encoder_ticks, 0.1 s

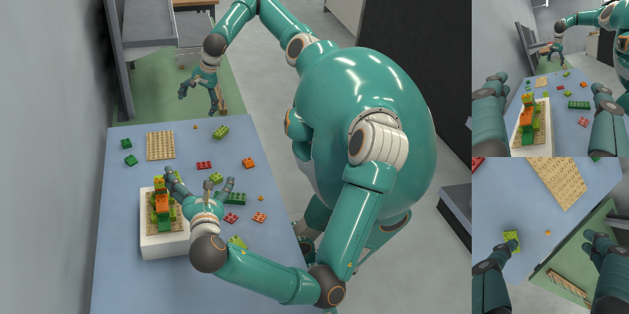R joints 55 102 -34 137 -102 79 -81, 397 -357 129, 27 -15 -95, 73 -62 31, 103, tips 0 -61 146, 12 59 147, -12 59 147. L joints 42 34 16 103 -62 91 -156, 445 163 245, -5 -100 -7, -97 6 -24, 126, tips 0 75 145, 12 -74 147, -12 -74 147. Torso joints 424. Base. Camera 498 910 907, -14 -77 -63, -98 19 0
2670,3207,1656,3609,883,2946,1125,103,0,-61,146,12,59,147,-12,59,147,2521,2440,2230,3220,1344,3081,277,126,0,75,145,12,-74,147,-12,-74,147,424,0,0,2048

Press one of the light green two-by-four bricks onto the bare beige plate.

2633,3208,1639,3602,973,2913,1092,88,0,-55,146,12,47,147,-12,47,147,2521,2440,2230,3220,1344,3081,277,126,0,75,145,12,-74,147,-12,-74,147,424,0,0,2048
